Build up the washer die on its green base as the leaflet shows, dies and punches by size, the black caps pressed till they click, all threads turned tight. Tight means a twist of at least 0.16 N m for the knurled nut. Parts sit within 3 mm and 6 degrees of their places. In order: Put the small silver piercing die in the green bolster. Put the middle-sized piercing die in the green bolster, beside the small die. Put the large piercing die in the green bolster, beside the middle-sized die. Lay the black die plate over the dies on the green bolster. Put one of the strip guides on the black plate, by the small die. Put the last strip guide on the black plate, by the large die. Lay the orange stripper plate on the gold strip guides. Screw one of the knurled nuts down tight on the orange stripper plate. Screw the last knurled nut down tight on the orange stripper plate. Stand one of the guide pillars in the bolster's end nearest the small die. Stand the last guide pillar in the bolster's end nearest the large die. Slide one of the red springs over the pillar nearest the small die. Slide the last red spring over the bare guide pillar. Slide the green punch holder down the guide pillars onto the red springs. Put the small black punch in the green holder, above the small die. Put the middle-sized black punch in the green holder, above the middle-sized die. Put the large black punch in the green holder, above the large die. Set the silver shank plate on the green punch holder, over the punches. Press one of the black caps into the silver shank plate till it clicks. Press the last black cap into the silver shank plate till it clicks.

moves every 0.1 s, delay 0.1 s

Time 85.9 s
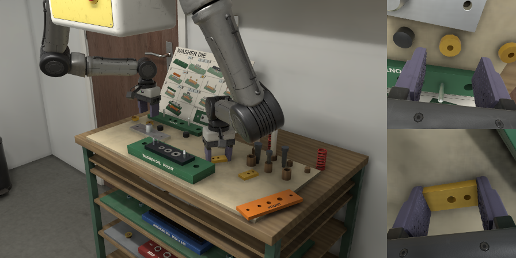C523 R518656547500600500403500476056e539586471 L453644623500600500427500569056e377582597

R498492500500503500500
R495482501500507500500e506497501
R485476503500519500500
R475476505499534500500
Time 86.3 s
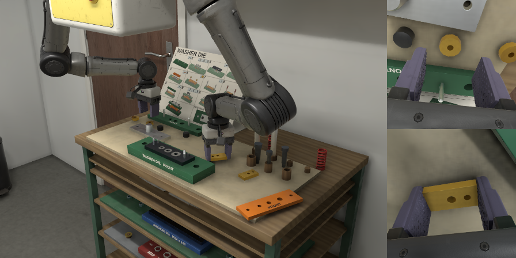C523 R516651547500600500401500484056e541585472 L453644623500600500427500569056e377582597

R467479505499543500500
R465482506500546500500
R467486506500547500500
R468489506500546500500
